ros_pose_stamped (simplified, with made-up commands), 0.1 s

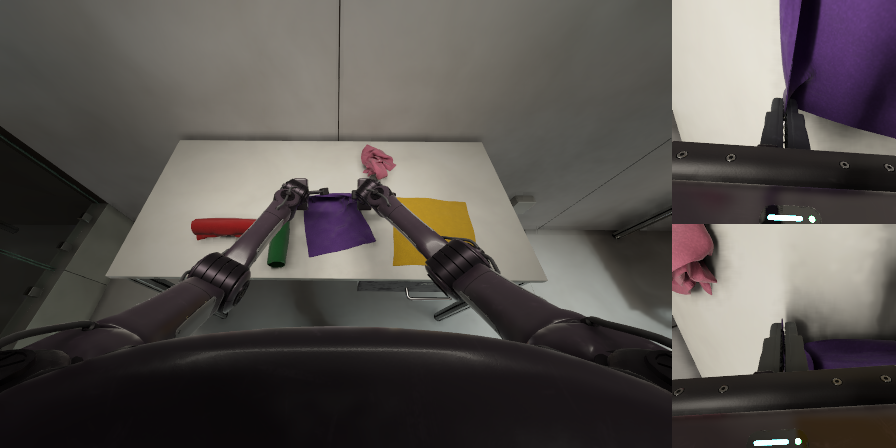R 707 -102 912, 58 0 -82, -82 0 -58, 2. L 707 125 912, 58 0 -82, -82 0 -58, 2. Base. Head 0 58. Camera 127 0 1641, 52 0 -85, 0 -100 0
right_pose: {position: {x: 0.7074, y: -0.1017, z: 0.9118}, orientation: {x: -0.674, y: 0.674, z: -0.213, w: 0.214}}
right_gripper: {position: 0.0023}
left_pose: {position: {x: 0.7065, y: 0.1248, z: 0.9124}, orientation: {x: -0.674, y: 0.675, z: -0.212, w: 0.214}}
left_gripper: {position: 0.0019}
base: {forward: 0.0000, left: 0.0000, turn_left: 0.000}
head: {pan: 0.000, tilt: 1.013}

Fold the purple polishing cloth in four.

right_pose: {position: {x: 0.7079, y: -0.1021, z: 0.9111}, orientation: {x: -0.674, y: 0.674, z: -0.213, w: 0.214}}
right_gripper: {position: 0.0000}
left_pose: {position: {x: 0.7068, y: 0.1253, z: 0.9122}, orientation: {x: -0.674, y: 0.675, z: -0.212, w: 0.214}}
left_gripper: {position: 0.0000}
base: {forward: 0.0003, left: 0.0002, turn_left: 0.000}
head: {pan: 0.000, tilt: 1.012}
